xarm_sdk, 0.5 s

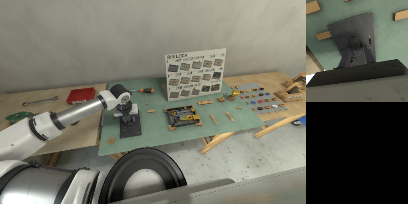R 564 66 34, 6 0 -100, 0 -100 0, 37. Base. Head -10 50. Camera 246 -13 549, 63 -11 -77, -17 -99 0
arm.set_servo_cartesian([564.1, 66.2, 34.1, 179.9, -3.6, -0.2])
arm.set_gripper_position(284)
base.move(0.0, 0.0, 0.0)
head.move(-9.9, 49.9)

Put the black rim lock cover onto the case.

arm.set_servo_cartesian([563.6, 66.0, 21.4, 179.9, -3.7, -0.2])
arm.set_gripper_position(0)
head.move(-10.0, 49.9)
